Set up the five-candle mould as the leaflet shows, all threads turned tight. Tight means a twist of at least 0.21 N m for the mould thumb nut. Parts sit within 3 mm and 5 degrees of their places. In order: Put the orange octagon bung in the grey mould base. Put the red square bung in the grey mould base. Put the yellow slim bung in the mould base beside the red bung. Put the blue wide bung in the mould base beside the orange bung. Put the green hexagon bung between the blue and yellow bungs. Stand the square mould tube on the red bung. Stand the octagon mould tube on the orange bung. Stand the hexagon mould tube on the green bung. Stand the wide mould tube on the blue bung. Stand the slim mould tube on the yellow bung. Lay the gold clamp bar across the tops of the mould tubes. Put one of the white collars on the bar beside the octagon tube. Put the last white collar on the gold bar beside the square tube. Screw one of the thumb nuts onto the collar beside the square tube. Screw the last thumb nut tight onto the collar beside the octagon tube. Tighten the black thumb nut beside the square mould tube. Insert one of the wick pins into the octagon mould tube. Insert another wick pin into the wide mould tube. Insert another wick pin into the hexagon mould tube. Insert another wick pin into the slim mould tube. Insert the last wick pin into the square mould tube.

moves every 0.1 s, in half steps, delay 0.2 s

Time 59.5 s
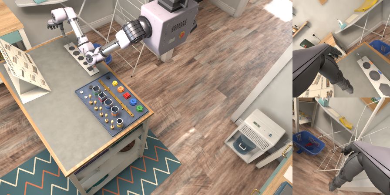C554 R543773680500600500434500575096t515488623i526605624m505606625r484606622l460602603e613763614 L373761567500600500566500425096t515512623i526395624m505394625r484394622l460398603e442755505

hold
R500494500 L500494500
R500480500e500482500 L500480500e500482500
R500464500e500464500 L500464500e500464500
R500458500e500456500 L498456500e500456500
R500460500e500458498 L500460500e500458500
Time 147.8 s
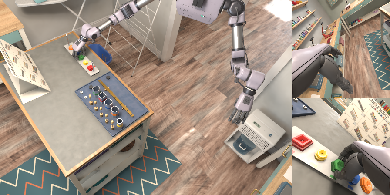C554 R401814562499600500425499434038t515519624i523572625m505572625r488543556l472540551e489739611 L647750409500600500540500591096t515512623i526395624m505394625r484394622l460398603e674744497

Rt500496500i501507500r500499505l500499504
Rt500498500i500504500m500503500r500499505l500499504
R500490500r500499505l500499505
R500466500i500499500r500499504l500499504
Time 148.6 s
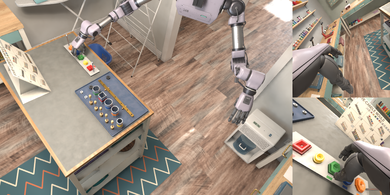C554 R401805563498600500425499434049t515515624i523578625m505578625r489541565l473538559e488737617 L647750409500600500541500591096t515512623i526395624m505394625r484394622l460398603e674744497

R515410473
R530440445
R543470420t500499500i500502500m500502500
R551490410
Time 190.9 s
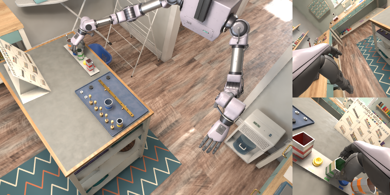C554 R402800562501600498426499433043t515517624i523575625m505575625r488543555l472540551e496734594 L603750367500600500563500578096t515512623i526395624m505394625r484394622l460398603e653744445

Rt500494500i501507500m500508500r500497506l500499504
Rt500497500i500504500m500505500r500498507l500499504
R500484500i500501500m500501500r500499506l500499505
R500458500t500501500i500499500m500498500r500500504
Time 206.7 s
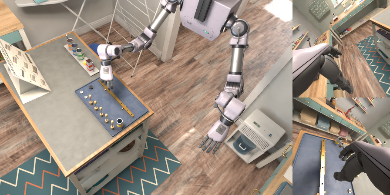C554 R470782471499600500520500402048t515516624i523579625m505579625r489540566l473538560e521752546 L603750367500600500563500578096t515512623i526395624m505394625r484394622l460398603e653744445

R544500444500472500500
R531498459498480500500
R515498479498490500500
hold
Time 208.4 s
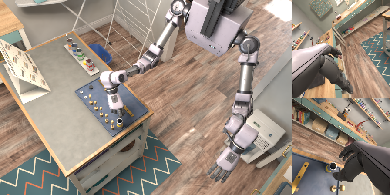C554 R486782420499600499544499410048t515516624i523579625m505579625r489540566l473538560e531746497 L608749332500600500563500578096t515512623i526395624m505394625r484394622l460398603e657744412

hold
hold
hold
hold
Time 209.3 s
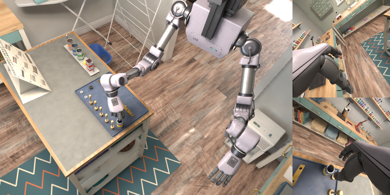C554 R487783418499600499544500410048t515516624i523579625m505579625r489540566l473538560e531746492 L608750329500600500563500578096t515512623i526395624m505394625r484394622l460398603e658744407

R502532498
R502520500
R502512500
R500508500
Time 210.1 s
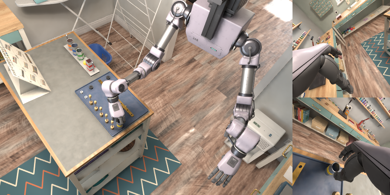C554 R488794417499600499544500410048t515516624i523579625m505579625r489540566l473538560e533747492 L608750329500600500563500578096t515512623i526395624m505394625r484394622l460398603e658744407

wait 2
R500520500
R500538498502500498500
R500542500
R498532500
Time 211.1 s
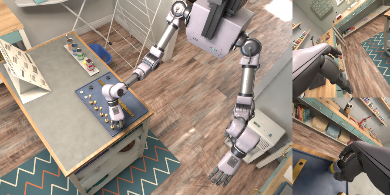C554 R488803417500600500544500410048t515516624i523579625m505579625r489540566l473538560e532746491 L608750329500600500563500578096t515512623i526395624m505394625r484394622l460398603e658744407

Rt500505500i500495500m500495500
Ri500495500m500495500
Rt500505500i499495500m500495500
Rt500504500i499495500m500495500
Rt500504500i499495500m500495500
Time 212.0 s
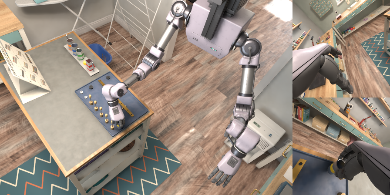C554 R488803417500600500544500410032t515522625i522569626m505569625r489540566l473538560e532746491 L608750329500600500563500578096t515512623i526395624m505394625r484394622l460398603e658744407

Rt504541482i498479493m500481492r500500497
Rm500481492r500500497l500500497
Rt505539483i498478492m500480491r500500497l500500498
Rr500500497l500500498
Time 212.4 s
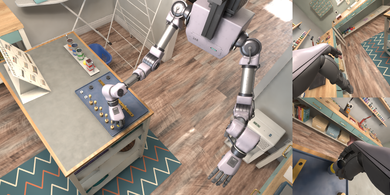C554 R488803417500600500544500410028t515526624i522569625m505568625r489540564l473538557e532746491 L608750329500600500563500578096t515512623i526395624m505394625r484394622l460398603e658744407

Rr500500497l500500498
R500496500
R500472500r500501497l500501498
R500446500
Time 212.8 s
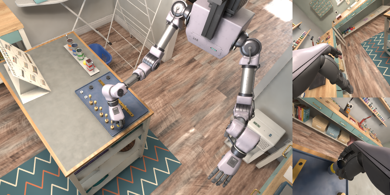C554 R488803417500600500544500410028t514526624i522568625m505568625r489540560l473538555e532746491 L608750329500600500563500578096t515512623i526395624m505394625r484394622l460398603e658744407

R498420500
R500404500r500501499l500501498
R498396502
R494400508500502500500
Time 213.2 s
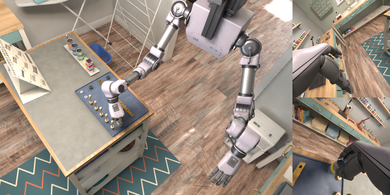C554 R488792417500600500544500410028t514526624i522568625m505568625r488541557l473539553e532746492 L608750329500600500563500578096t515512623i526395624m505394625r484394622l460398603e658744407

R475420531500510500500
R458444557502516498500
R447474576502520498500
R443492582500524500500
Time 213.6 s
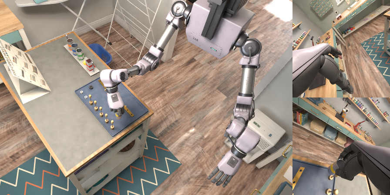C554 R485771420499600500541500409028t514526624i522568625m505568625r488542556l472539551e530745492 L608749329500600500563500578096t515512623i526395624m505394625r484394622l460398603e658744407

R441502586500524500500
R441502584500524498500
R439500584500524498500
R441500584500524500500
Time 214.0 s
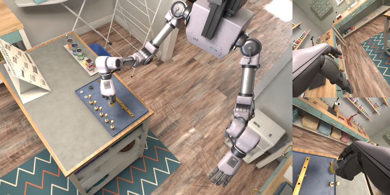C554 R473768438500600500525500403028t514526624i522568625m505568625r488542556l472539551e521749508 L608750329500600500563500578096t515512623i526395624m505394625r484394622l460398603e658744407

R441500586500524500500
R441500584500524500500
R439500586500524500500
R441500586500524500500
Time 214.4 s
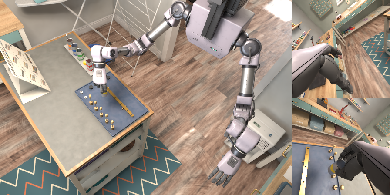C554 R460768456500600500507500400028t514526624i522568625m505568625r488542556l472539551e513748529 L608750329500600500563500578096t515512623i526395624m505394625r484394622l460398603e658744407

R441500586500524500500
R441500584500524502500t507539483r500501499l500501500
R439500586500524502500
R441500584500524500500
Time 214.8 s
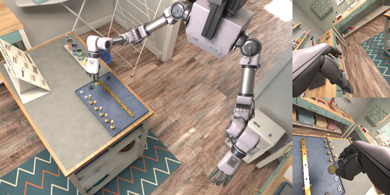C554 R447768475501600500489500401028t514526624i522568625m505568625r488542556l472539551e506742549 L608750329500600500563500578096t515512623i526395624m505394625r484394622l460398603e658744407

R441500582500524500500
R441500584500524500500
R443500584500524500500
R441500584500524500500
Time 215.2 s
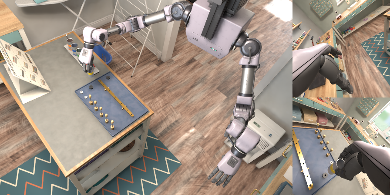C554 R433768494500600500470500404028t516526624i522568625m505568625r488543555l472540551e503731566 L608750329500600500563500578096t515512623i526395624m505394625r484394622l460398603e658744407

R443500582502522500500
R445500580502522502500
R454500566500520502500
R466500549500516500500
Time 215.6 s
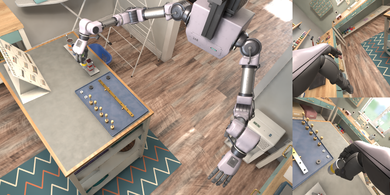C554 R420768512501600500454500411028t516525624i522568625m505568625r488543555l472540551e501722574 L608750329500600500563500578096t515512623i526395624m505394625r484394622l460398603e658744407

R481500527
hold
hold
hold
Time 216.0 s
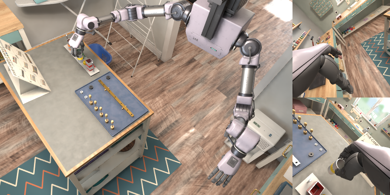C554 R413768523501600500444500417028t516525624i522568625m505568625r488543555l472540551e499719575 L608750329500600500563500578096t515512623i526395624m505394625r484394622l460398603e658744407

B496497500
B487489500
Rt504539483 B475479501
B466471501
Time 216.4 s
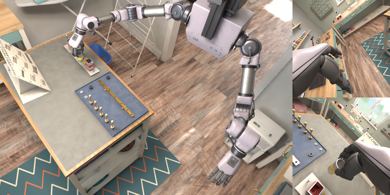C554 R413768524500600500444500417028t516526624i522568625m505568625r488543555l472540551e500719576 L608749330500600500563500578096t515512623i526395624m505394625r484394622l460398603e658744408

B462469501
B465472501
B475479501
B487489500
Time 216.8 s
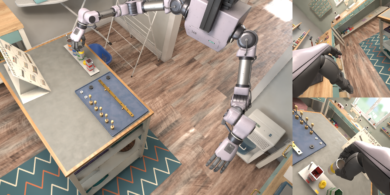C554 R412768541500600500445500417028t515526624i522568625m505568625r488543555l472540551e499719593 L608750347500600500563500578096t515512623i526395624m505394625r484394622l460398603e658744425

hold
hold
hold
hold
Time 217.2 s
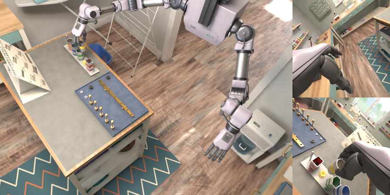C554 R413768550500600500445500417028t514526624i522568625m505568625r488543555l472540551e499719602 L609750357500600500563500578096t515512623i526395624m505394625r484394622l460398603e658744435

hold
R502526500
R502556500
R502576500
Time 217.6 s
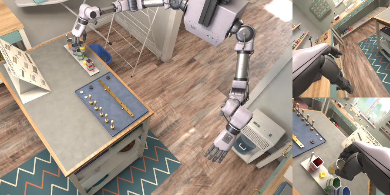C554 R412769550500600500445500417028t514526624i522568625m505568625r488543555l472540551e499720601 L609750356500600500563500578096t515512623i526395624m505394625r484394622l460398603e658744434

R500580500498500500500
R500574500
R500562500
R500542500
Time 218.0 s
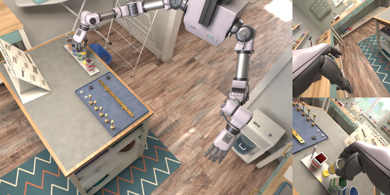C554 R413783550501600499445500417028t514526624i522568625m505568625r488543555l472540551e501727596 L609750356500600500563500578096t515512623i526395624m505394625r484394622l460398603e658744434

R500526500
R500516500
R498508500
hold
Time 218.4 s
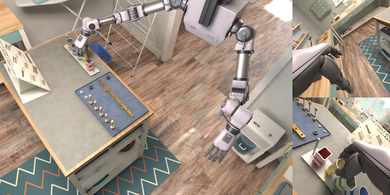C554 R413794550501600499445500417028t514526624i522568625m505568625r488543555l472540551e501731591 L609750356500600500563500578096t515512623i526395624m505394625r484394622l460398603e658744434

R500500500
hold
hold
hold
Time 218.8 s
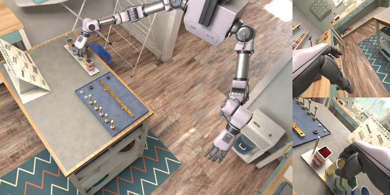C554 R413795550501600499445500417028t514526624i522568625m505568625r488543555l472540551e501732590 L609750356500600500563500578096t515512623i526395624m505394625r484394622l460398603e658744434

hold
R500504500
R500510500
R500514500
R500514500
R500514502
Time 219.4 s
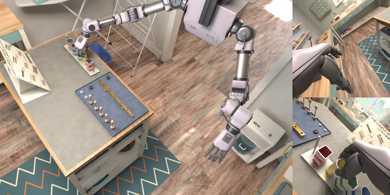C554 R413796550501600499445500417028t514526624i522568625m505568625r488543555l472540551e501732589 L609750356500600500563500578096t515512623i526395624m505394625r484394622l460398603e658744434

R500516500
R500516500
R500514498
R500512500
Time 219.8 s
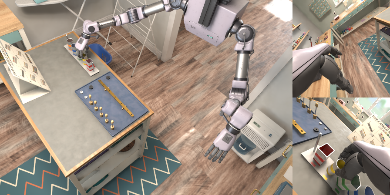C554 R413799550501600499445500417028t514526624i522568625m505568625r488543555l472540551e501733587 L609750356500600500563500578096t515512623i526395624m505394625r484394622l460398603e658744434

hold
hold
R504506502t504531489i499484496m500485495
R504500502t501511498i500494499m500495499
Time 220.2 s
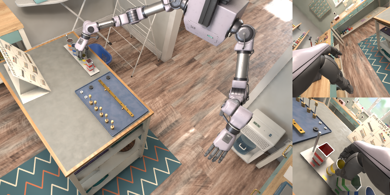C554 R412800550500600499445499417027t515525624i522568625m505568624r488543555l472540551e501733586 L608750356500600500563500578096t515512623i526395624m505394625r484394622l460398603e658744434

R504500500t500499500i500500499m500500499
R502500500i500500499m500500499
Rt500500499i500501500m500501500
hold
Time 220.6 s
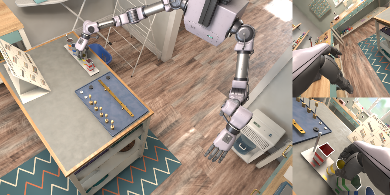C554 R413799550501600499445500417030t514524624i522569625m505569625r488543555l472540551e501733586 L609750356500600500563500578096t515512623i526395624m505394625r484394622l460398603e658744434

Rt500498500i500503500m500503500
Rt501493500i501507500m500507500r500499503l500499502
Rt501491500i501509500m500509500r500499505l500499504
Rt500495500i500505500m500505500r500499505l500499504
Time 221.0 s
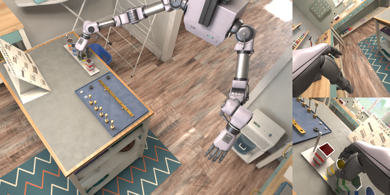C554 R413800550501600499445500417034t514522624i523571625m505571625r488543555l472540551e501733586 L609750356500600500563500578096t515512623i526395624m505394625r484394622l460398603e658744434

R500488500t500499500i500501500m500501500r500499506l500499505
R500466500i500499500r500499505
R504440496r500499504l500499503
R510420486500502500500l500499502
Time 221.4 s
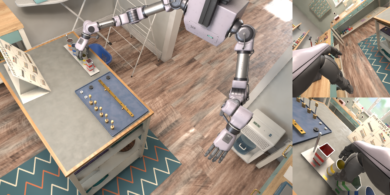C554 R413799550501600499445500417048t515515624i523579625m505578625r488541562l473539556e501733587 L609750356500600500563500578096t515512623i526395624m505394625r484394622l460398603e658744434

R527426467500504500500t500503500i500497500m500498500
R548460440500506500500t500505500i500495500m500496500
R565488422500506500500m500496500
R569500414500508500500t500504500i500496500m500496500
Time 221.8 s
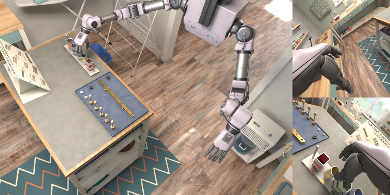C554 R415784546500600500443500418046t515516624i523577625m505577625r489540566l473538559e502728598 L608750356500600500563500578096t515512623i526395624m505394625r484394622l460398603e658744434

R567500416500508500500t500503500i500496500m500496500
R565500416498508498500t500503500i500496500m500496500
R565500416500508498500t500503500
R565500418500508500500m500499500
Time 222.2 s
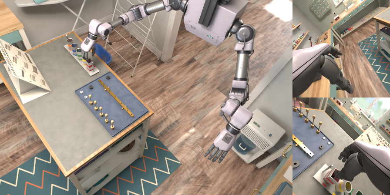C554 R430782528500600500439500421035t515521624i523571625m505572625r489540566l473538559e508736598 L609750356500600500563500578096t515512623i526395624m505394625r484394622l460398603e658744434

R567500416500508500500t501512498i500494499m500494499r500500498l500500498
R567502418500506500500t500501500i500500501m500499500r500500501l500500501
R565500416500506500500t500504500i500498500m500498500r500499500l500501500
R565502418500508500500t499495501i500503500m500503501r500500501l500500501
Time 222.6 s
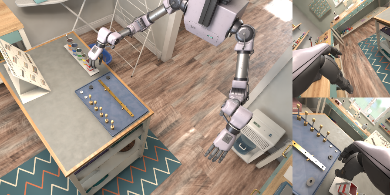C554 R445782510500600500434500425026t515527624i522567625m505568625r489540565l473538559e517750584 L609750356500600500563500578096t515512623i526395624m505394625r484394622l460398603e658744434

R565500418500508500500
R567502416502508500500
R563502418502506500500
R565504418500506500500
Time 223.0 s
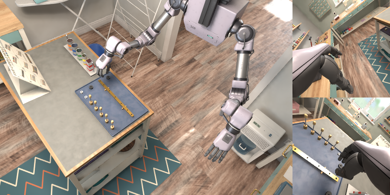C554 R459782492500600500429500429027t515526624i522568625m505568625r489540566l473538560e531761562 L609750356500600500563500578096t515512623i526395624m505394625r484394622l460398603e658744434

R560522428500506500500
R540556451500504500500
R521582473500504500500
R508594490500502500500
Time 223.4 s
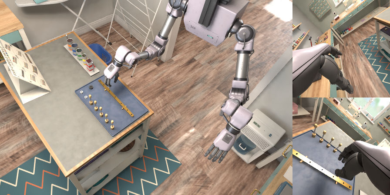C554 R473784474500600500426500433029t515525624i522569625m505569625r489540566l473538560e547764541 L609749356500600500563500578096t515512623i526395624m505394625r484394622l460398603e658744434

R502584498
R500562502
R500538502
R498520502
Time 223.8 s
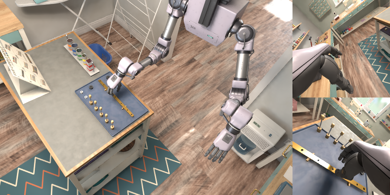C554 R476803470500600501425501434029t515525624i522569625m505569625r489540566l473538560e553765541 L609750356500600500563500578096t515512623i526395624m505394625r484394622l460398603e658744434

R498510500
R500504500
hold
hold
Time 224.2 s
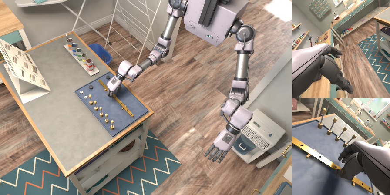C554 R476808471500600500425500434029t515525624i522569625m505569625r489540566l473538560e553765542 L609750356500600500563500578096t515512623i526395624m505394625r484394622l460398603e658744434

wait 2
R500514500
R500528500
R502530500
R500526500
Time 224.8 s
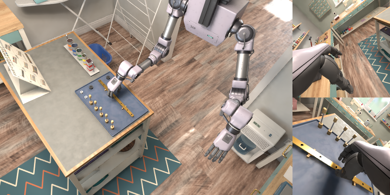C554 R476810471500600500425500434029t515525624i522569625m505569625r489540566l473538560e553765542 L609750356500600500563500578096t515512623i526395624m505394625r484394622l460398603e658744434

R500514500
R500504500
hold
Rt500503500i500498500m500496500
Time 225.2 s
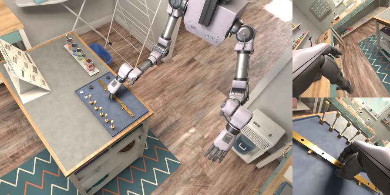C554 R476815471500600500425500434029t515525624i522569625m505569625r489540566l473538560e553765542 L609750356500600500563500578096t515512623i526395624m505394625r484394622l460398603e658744434

Rt500505500i500496500m500495500
Rm500495500
Rt500504500i500496500m500495500
Rt500503500i500496500m500495500
Rt500503500i500496500m500494500
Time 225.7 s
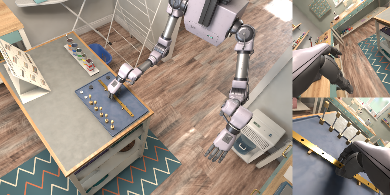C554 R476815471500600500425500434021t515529624i522566625m505564625r489540566l473538560e553765542 L609750356500600500563500578096t515512623i526395624m505394625r484394622l460398603e658744434

Rt500501500i500496500m500500499
Rt500499500i500496500m500501499
Rt500501500i500501500m500497499
Rt502515496i500495498m500491497r500500499l500500499
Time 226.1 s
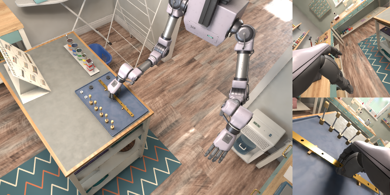C554 R476815471500600500425500434016t515530625i522561625m505561626r489540566l473538560e553765542 L609750356500600500563500578096t515512623i526395624m505394625r484394622l460398603e658744434

Rt503527490i499489496m500486494r500500497l500500497
Rt504535484i499484493m500482491
Rr500500497l500500497
Ri499484494r500500497
